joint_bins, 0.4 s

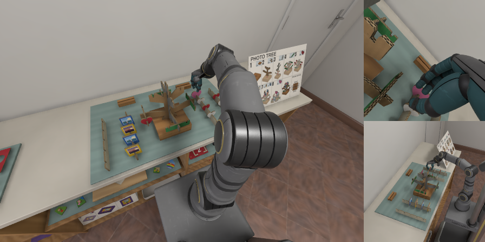R joints 17 -4 -11 103 22 49 -38, 457 -137 189, 0 0 -100, 100 2 0, 16, tips 12 25 104, 18 54 105, 3 54 105. Torso joints 410. Base. Head -23 51. Camera 9 128 577, 58 -25 -78, -39 -92 0

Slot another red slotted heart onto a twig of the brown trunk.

143 156 114 142 175 106 62 52 128 128 128 128 128 128 128 128 128 128 128 128 128 128 128
